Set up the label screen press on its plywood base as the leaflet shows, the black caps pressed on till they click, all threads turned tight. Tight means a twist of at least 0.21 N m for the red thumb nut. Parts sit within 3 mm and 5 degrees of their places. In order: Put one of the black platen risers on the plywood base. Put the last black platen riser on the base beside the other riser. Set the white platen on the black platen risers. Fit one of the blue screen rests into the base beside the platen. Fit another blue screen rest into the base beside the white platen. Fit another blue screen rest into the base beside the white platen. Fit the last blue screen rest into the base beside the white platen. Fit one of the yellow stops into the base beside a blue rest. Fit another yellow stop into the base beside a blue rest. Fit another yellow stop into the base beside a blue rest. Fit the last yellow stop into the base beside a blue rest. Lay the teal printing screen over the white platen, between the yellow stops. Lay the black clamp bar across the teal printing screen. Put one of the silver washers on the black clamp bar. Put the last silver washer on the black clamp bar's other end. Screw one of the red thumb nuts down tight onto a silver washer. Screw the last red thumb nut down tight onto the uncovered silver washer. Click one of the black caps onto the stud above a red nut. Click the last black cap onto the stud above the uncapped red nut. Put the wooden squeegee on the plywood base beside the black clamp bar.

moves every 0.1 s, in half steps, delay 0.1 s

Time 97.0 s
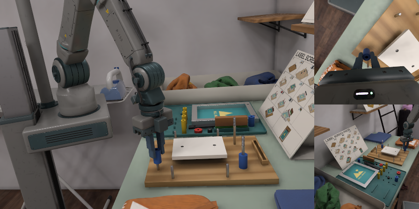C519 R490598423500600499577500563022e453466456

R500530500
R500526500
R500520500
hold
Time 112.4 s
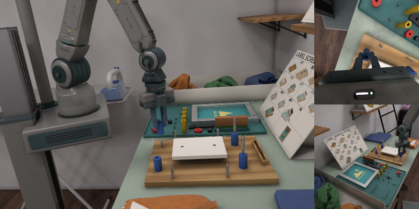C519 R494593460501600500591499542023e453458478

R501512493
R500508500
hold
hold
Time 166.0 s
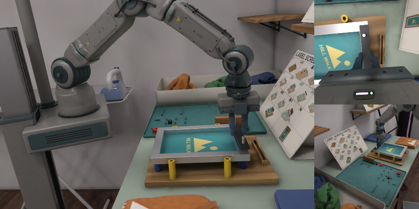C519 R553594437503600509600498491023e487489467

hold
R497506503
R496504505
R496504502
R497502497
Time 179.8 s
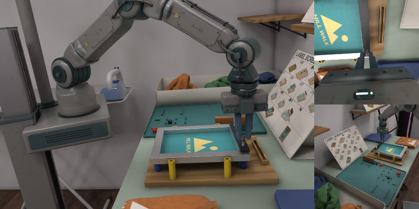C519 R551587416500600499600500493014e485490461

R501530498
R501530498
R500520500
R500512500
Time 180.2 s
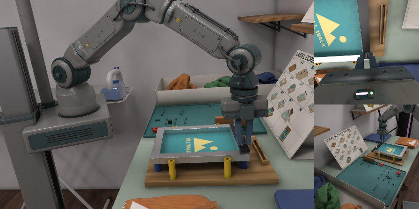C519 R551592416500600499600500493014e487493461

hold
hold
R500500500501500498511
hold
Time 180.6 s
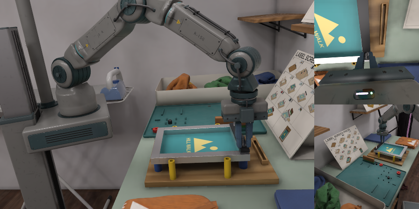C519 R551593416500600499600500493014e487493461

hold
hold
R500482503
R499450504
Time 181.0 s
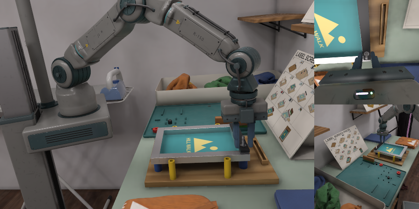C519 R551593415501600500600499493025e487493460

R500430527499500502503
R501430562
R503454593500500500500
R503488612
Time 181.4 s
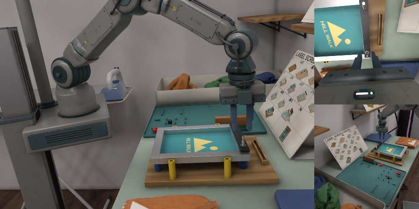C519 R551581422501600499600499493028e484485466

R502512619
R503520620
R502520622
R502522622e499488552
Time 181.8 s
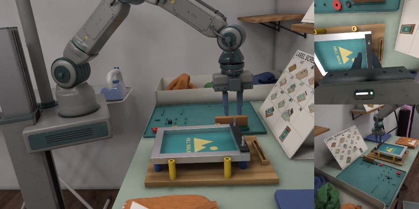C519 R552581448501600499600499492028e482478480

R505520622e500492551
R503520620e503496554
R502520622
R502520622500502500500
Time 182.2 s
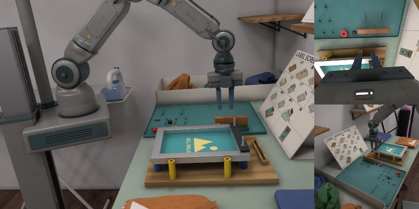C519 R552586474501600500600499492028e482476492

R503520620
R503522620
R503522620
R503520620
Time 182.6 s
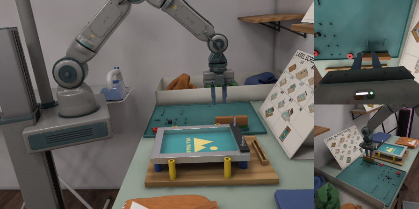C519 R553590501501600500600499491028e483477505

R503518620
R503520620
R503520620
R503520620
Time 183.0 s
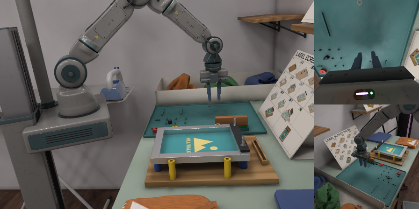C519 R554595528501600500600499492028e485481519

R503520617e506532553
R503520612
R503522591
R501526557
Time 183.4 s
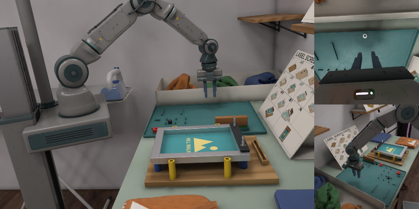C519 R554599553501600500600499491028e486488532

R500524527
R501514508
R499506502
R500502500
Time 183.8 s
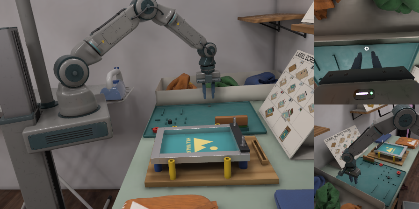C519 R554604562501600500600499491028e487493537

hold
hold
hold
R501524498
R501546498
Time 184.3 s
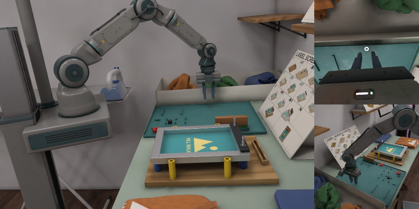C519 R554604562501600500600499492028e487493537

R503548500
R500534500
R500520500
R500510500
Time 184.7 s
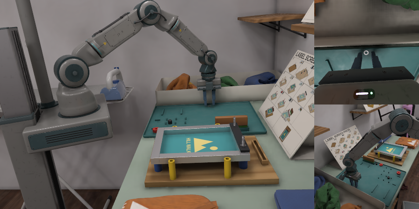C519 R555613562501600500600499492028e490499538

R500504500
hold
R500500500502500501472
hold
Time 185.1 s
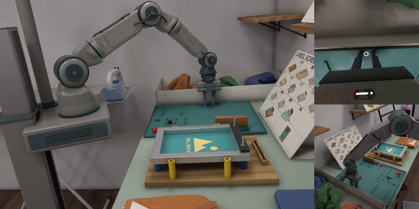C519 R555615562501600500600499492028e490500538

hold
R498500499
hold
hold
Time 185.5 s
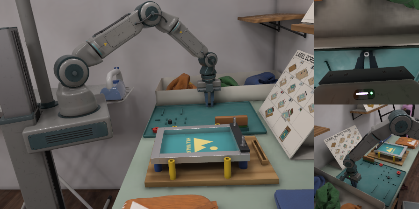C519 R555615562500600501600500492014e490500538

hold
R501476487
R499454467
R500452431
R499464395
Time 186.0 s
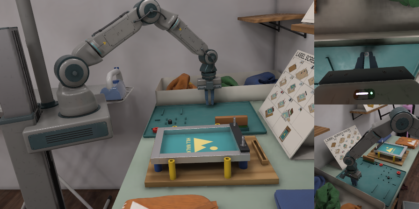C519 R555610558501600501600499492014e489496536

R501468378
R499466377
R499466377
R499468377
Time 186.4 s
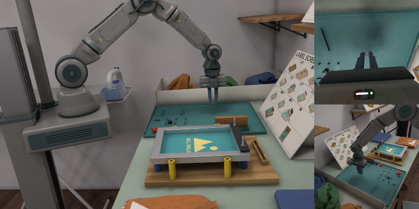C519 R555602534501600501600499492014e488486522

R499468377e493474430
R501468378e490476430
R499468377e489480434
R499468377e489484437
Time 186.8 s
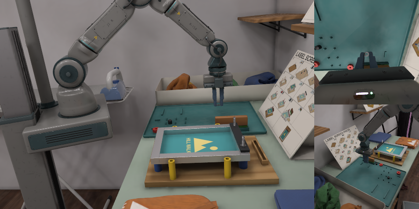C519 R555595507501600501600499492014e486480507

R499466377
R499468377
R501468378498500499500
R500468382
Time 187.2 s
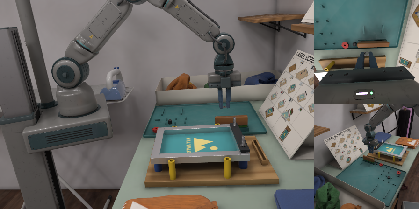C519 R554588479500600501600500492014e484477493

R500472397
R500478415
R500490436
R499502456
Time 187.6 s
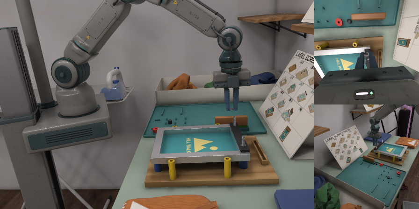C519 R555582456501600500600499492014e483478483

R500510476
R501512490
R500510500
hold
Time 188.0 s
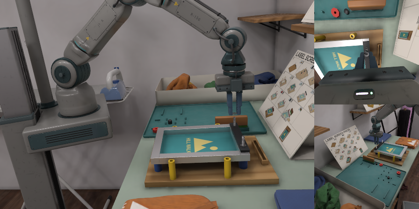C519 R555583450501600500600499492014e484480480

hold
hold
R502508501
R502514501
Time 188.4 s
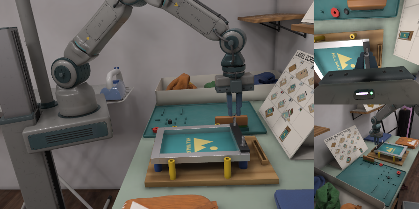C519 R555584450501600500600499492014e484480480

R502518501
R502516501
hold
R500502500
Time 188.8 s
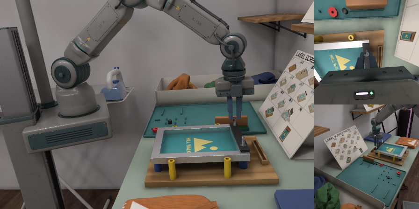C519 R555587451501600500600499492014e485481480

hold
hold
R500516500
R500530500
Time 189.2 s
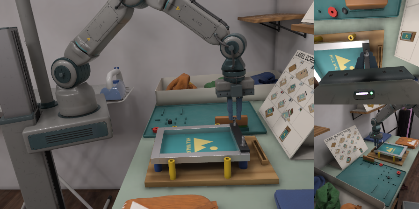C519 R555588450501600500600499492014e485481480

R500530500
R500522500
R500512500
hold
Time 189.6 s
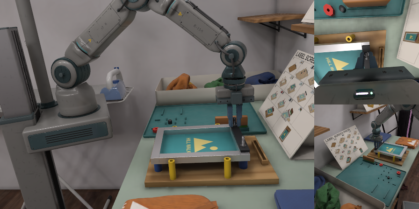C519 R555593450501600500600499492014e487484479

hold
R500500500500500500511
hold
hold
hold
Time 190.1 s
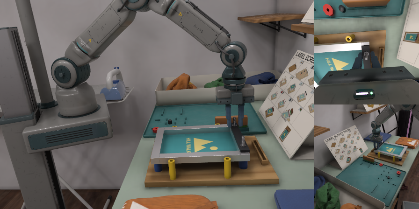C519 R555593450501600500600499492025e488484479

R500482500
R500450500
R486436509500482500517
R465452525500452500500
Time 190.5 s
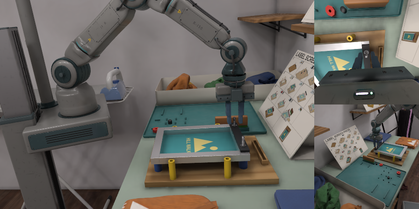C519 R555589450501600500600499492025e486482480

R447478539500428500500e453452496
R438502546499416502500e453458493
R434518548499410502500
R432522550502410501500
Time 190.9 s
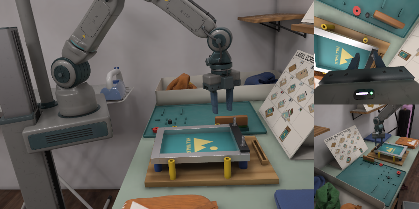C519 R545583458501600499592499539042e476472480

R432520550502410501500
R434520548500408500500
R434522548500408500500
R432522550499408502500
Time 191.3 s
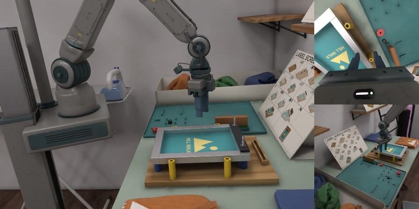C519 R530588469501600500546500589042e468466479

R434520548499410502500
R434520551502410501500
R434520548502410501500
R434520548500408500500
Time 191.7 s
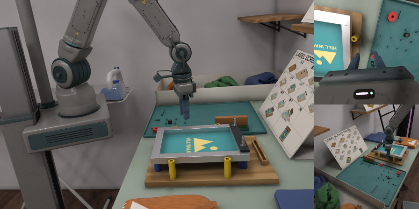C519 R515592480501600500478500598042e462462479

R435520549500408500500e487494497
R434522548499410502500e493496499
R435522547499412502500
R436520548500414500500
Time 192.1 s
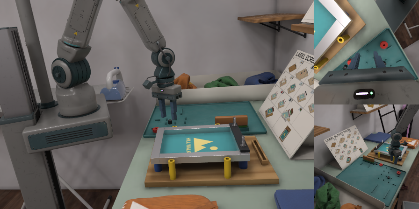C519 R500597490501600500420501561042e460461479

R447522539502428501500
R465528525502454501500
R484526512500476500500
R495516506
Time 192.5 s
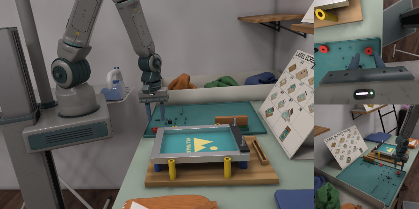C519 R489602499501600500401501512042e462461482

R499506502
hold
hold
hold
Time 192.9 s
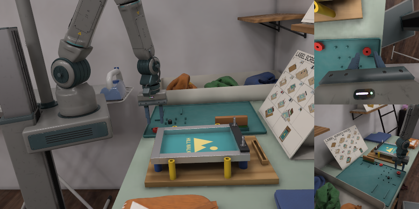C519 R488604500501600500400501508042e464462484

R500522503502498501500
R500544506502496501500
R500544506
R499530502
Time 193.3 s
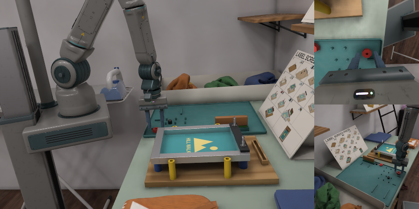C519 R489610500500600501400500507042e469465487

R498518499
R501510498
hold
hold
